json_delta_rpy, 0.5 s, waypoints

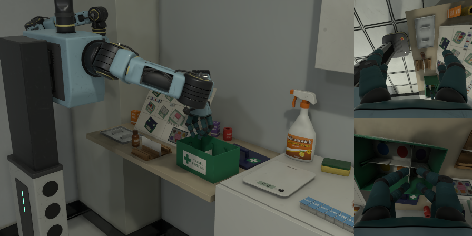R 443 -267 137, 1 1 -100, -7 100 1, 13, tips 19 -14 131, 19 15 131, -19 15 131, -19 -15 131. L 338 240 352, 0 0 -100, 98 -18 0, 112, tips 19 66 131, 19 -66 131, -19 -66 131, -19 66 131. Base. Camera -615 -1256 669, 65 69 -31, 73 -69 0

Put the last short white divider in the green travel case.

{"right": {"position": {"x": -28.2, "y": 133.6, "z": -2.1}, "rotation": {"roll": -0.2, "pitch": 0.1, "yaw": 45.7}, "grip": 0.13, "thumb": {"thumb_x": 0.0, "thumb_y": -1.0, "thumb_z": 0.0}, "index": {"index_x": 0.0, "index_y": 0.3, "index_z": 0.1}, "middle": {"middle_x": 0.0, "middle_y": 1.0, "middle_z": 0.0}, "ring": {"ring_x": 0.0, "ring_y": -0.3, "ring_z": -0.4}}, "left": {"position": {"x": 0.4, "y": 0.7, "z": -0.2}}, "base": {"forward": 0.0, "left": -0.1, "turn_left": 0.0}}
